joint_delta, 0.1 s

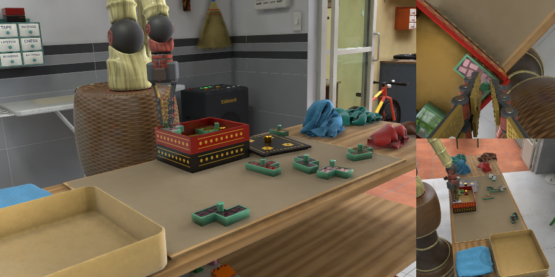R joints 32 -12 45 124 1 23 37, 294 -161 144, 0 1 -100, -94 -35 0, 13. Torso joints 273. Base. Camera 1042 -1245 398, -47 85 -24, 88 47 -4

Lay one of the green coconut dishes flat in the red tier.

R500504505498500493500487
